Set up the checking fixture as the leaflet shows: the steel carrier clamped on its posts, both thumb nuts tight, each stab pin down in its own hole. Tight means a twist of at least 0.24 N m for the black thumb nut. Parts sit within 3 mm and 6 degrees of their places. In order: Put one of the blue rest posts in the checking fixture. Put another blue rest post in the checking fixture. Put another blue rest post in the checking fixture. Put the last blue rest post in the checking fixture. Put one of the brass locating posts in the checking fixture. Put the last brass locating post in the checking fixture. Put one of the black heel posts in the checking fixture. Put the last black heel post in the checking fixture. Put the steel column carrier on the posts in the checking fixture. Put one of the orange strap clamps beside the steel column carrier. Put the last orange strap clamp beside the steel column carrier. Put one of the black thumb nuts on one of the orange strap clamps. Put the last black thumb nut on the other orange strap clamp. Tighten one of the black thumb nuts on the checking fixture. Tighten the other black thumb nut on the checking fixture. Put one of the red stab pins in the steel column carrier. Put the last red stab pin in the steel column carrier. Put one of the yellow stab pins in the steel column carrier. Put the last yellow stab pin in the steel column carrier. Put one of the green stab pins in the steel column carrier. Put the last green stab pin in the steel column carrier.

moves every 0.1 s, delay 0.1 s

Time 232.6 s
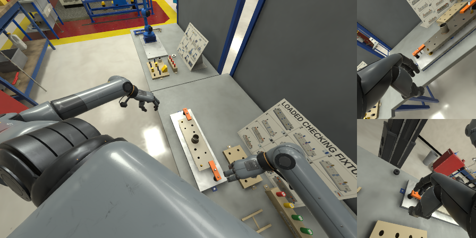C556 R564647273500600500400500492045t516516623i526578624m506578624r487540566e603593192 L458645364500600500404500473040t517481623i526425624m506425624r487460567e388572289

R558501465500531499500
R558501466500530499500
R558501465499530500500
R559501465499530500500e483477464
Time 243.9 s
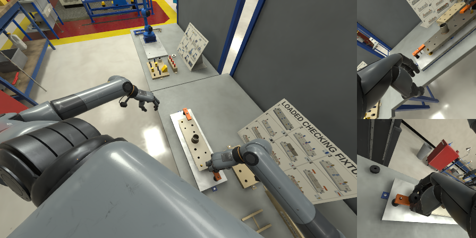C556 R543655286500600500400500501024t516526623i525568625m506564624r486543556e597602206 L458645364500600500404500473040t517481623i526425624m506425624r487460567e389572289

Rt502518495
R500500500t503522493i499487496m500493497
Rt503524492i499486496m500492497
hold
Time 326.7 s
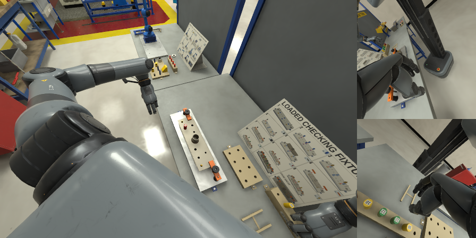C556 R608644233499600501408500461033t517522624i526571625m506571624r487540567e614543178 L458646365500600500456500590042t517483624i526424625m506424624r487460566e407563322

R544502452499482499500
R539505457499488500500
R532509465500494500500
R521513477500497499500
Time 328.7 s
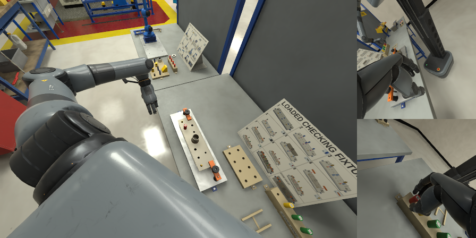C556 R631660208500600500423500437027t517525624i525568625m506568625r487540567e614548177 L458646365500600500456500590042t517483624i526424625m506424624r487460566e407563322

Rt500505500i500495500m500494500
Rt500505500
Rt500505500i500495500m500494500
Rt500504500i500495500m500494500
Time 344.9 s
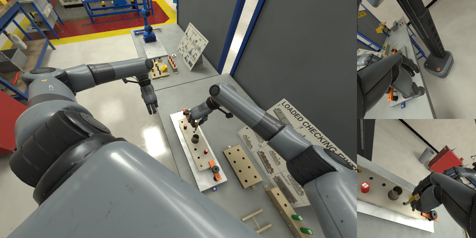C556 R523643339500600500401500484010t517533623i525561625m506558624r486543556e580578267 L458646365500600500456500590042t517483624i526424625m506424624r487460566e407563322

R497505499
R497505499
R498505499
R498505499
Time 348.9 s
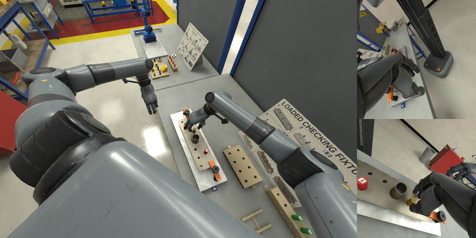C556 R522652338500600501401500484031t516522624i526570625m506569624r487541561e577582266 L458646365500600500456500590042t517483624i526424625m506424624r487460566e407563322

R529485468
R539491456500499500500r500500502e548498462
R544496450499498501500r500500501e547496456
R544498449499497501500e541495454
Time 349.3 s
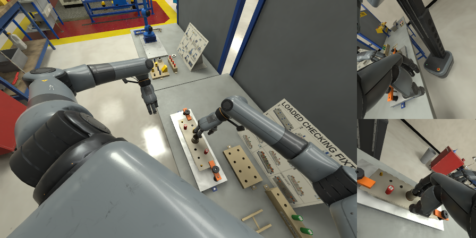C556 R535646323501600501401501483032t516522624i526571625m506571624r487540566e594581255 L458646365500600500456500590042t517483624i526424625m506424624r487460566e407563322

R544499449499497500500e536493451
R544499449499497500500
R544499449499497500500
R545499449499497500500
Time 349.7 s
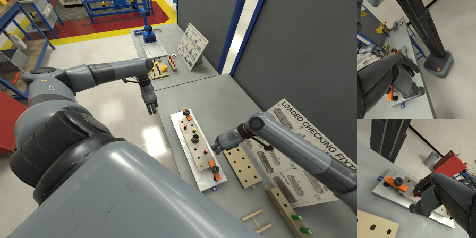C556 R553646301500600501402500479032t516522624i526571625m506571624r487540566e610578233 L458646365500600500456500590042t517483624i526424625m506424624r487460566e407563322

R545499449
R545499450499498500500e514477452
R545500450499497500500e510473455
R545499450499497500500
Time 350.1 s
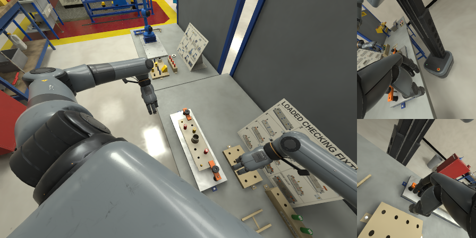C556 R572645280501600501403501476032t516522624i526571625m506571624r487540566e617570211 L458646365500600500456500590042t517483624i526424625m506424624r487460566e407563322

R544499450499497500500
R544499449499497500500
R545499450499497500500
R545499450
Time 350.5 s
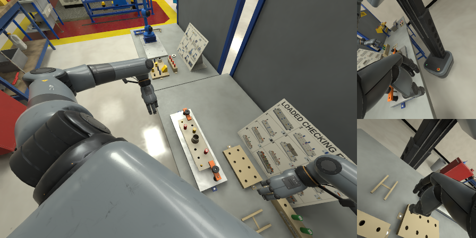C556 R591645258500600501404501472032t516522624i526571625m506571624r487540566e618558192 L458646365500600500456500590042t517483624i526424625m506424624r487460566e407563322

R545499450499498500500
R545499450499497500500
R544499450
R543500451499498500500
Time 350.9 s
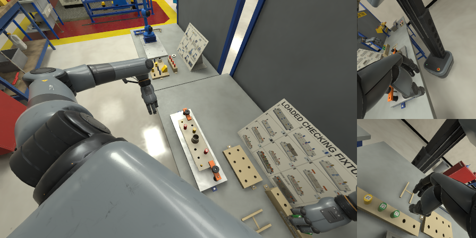C556 R610644236500600501405500468032t516522624i526571625m506571624r487540566e615546180 L458646365500600500456500590042t517483624i526424625m506424624r487460566e407563322

R538504457
R531509464
R520513477
R510514489
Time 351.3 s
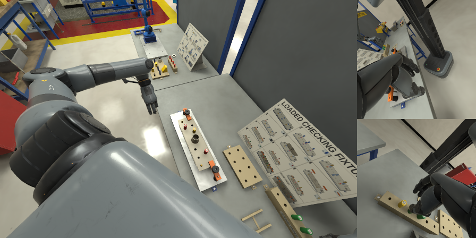C556 R625647219500600500406500467032t516522624i526571625m506571624r487540566e613540176 L458646365500600500456500590042t517483624i526424625m506424624r487460566e407563322

R503509496
hold
hold
hold
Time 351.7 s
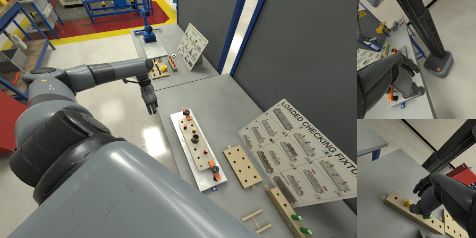C556 R627650217500600500406500467032t516522624i526571625m506571624r487540566e613542176 L458646365500600500456500590042t517483624i526424625m506424624r487460566e407563322

R500506501t500503500i500498500m500498500
R501513502t501505499e504508507
R501518502500499500500t500502500i500498500e504512507
R501519501
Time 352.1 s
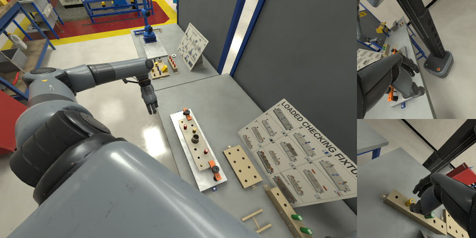C556 R627653218500600500406500467028t517525623i526569625m506569624r487540566e614544177 L458646365500600500456500590042t517483624i526424625m506424624r487460566e407563322

R499517500
R500512500
R500506499
hold
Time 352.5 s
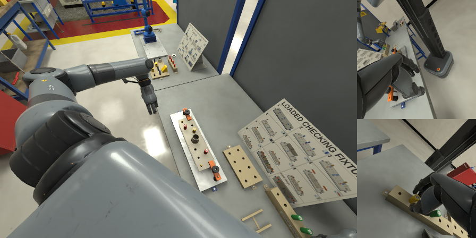C556 R627660218500600500406500466028t517525624i525569625m506569624r487540566e615549179 L458646365500600500456500590042t517483624i526424625m506424624r487460566e407563322

hold
hold
Rt500505500i499495500m500495500
hold
Rt500505500i499494500m500495500
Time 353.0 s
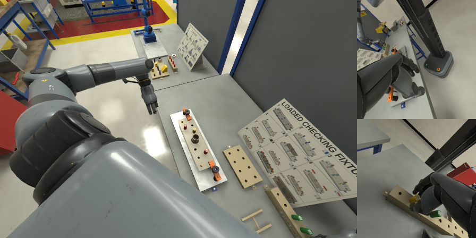C556 R627660218500600500406500466023t517527624i525566625m506566624r487540566e615550179 L458646365500600500456500590042t517483624i526424625m506424624r487460566e407563322

Rt500505500i499494500m500495500
Rt500505500i499494500m500495500
Rt500505500i500497500m500495500
Rt501504499i500497499m500499500
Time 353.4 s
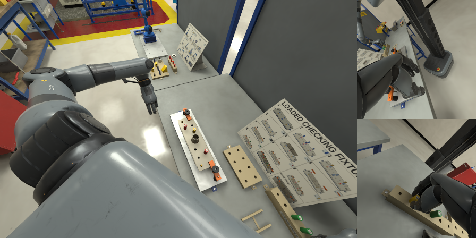C556 R627660218500600500406500466013t516531624i525561625m506561625r487540566e615550179 L458646365500600500456500590042t517483624i526424625m506424624r487460566e407563322

Rt501510497i500494498m500497498r500500498
Rt502515495i499492497m500495497r500500497
Ri499492497m500494497r500500497
R500495500t502515495i499490497m500493497r500500497
R500486500r500500497
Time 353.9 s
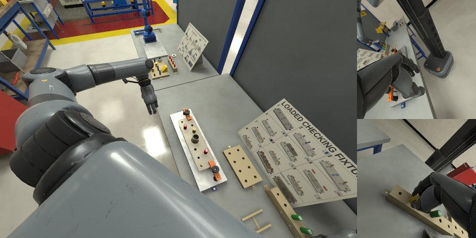C556 R627660218500600500406500466011t517533624i525560625m506560624r487540563e614549179 L458646365500600500456500590042t517483624i526424625m506424624r487460566e407563322

R500477501r500500497
R500472500
R499467501r500501497
R498461503500501500500t502516495m500493497
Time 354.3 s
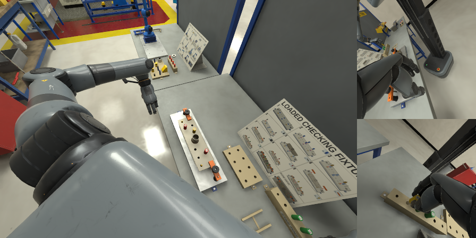C556 R627651218501600500406500466011t517533624i525560625m506560624r487540560e613543177 L458646365500600500456500590042t517483624i526424625m506424624r487460566e407563322

R492457512500502500500t502517494i499489496m500492497r500501498
R482456524500502501500r500501499
R472464537500503501500r500501499
R465479548500505500500r500501499
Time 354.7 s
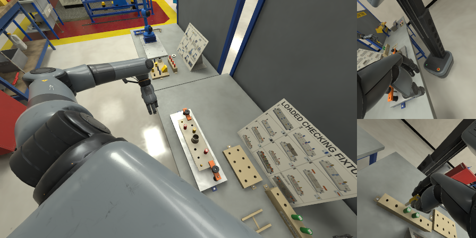C556 R623634223501600500405501468010t516533623i525559625m506560624r487541557e610532175 L458646365500600500456500590042t517483624i526424625m506424624r487460566e407563322

R460492553500506501500
R458498553500505501500
R456500552501505500500e513526523
R453500550501506500500e512526525
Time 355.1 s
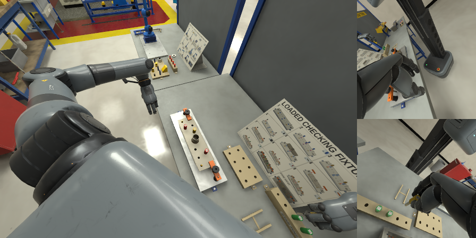C556 R607628244500600500403500475010t516533623i525559625m506560624r486542557e614538179 L458646365500600500456500590042t517483624i526424625m506424624r487460566e407563322

R451500548501506501500e511527527
R449500546501505501500e509528531
R447500544501505500500e507528533
R446500541501506500500e504527536
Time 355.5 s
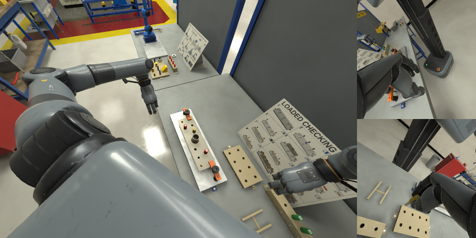C556 R584628268500600500401500483010t516533623i525559625m506560624r486542557e620553195 L458646365500600500456500590042t517483624i526424625m506424624r487460566e407563322

R444500539501506500500e501527539
R442500537501505500500e498527542
R440500534501505500500e494526544
R439500532501506501500e490524545
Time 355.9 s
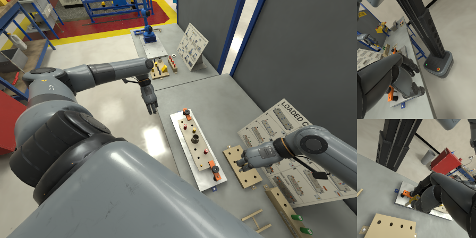C556 R562628282501600500400501491010t516533623i525559625m506560624r486542557e619562209 L458646365500600500456500590042t517483624i526424625m506424624r487460566e407563322

R439503530501506501500e486523546
R439510528501505500500
R447519523501504500500
R461530516
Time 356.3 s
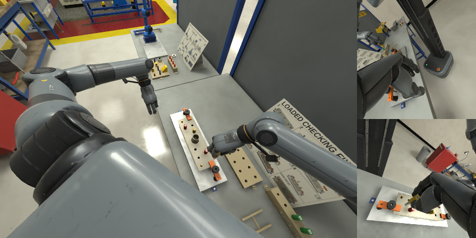C556 R534630297501600499400501499010t516533623i525559625m506560624r486542557e611574233 L458646365500600500456500590042t517483624i526424625m506424624r487460566e407563322

R477533509
R491528503
R499518500
R501508500501501500500
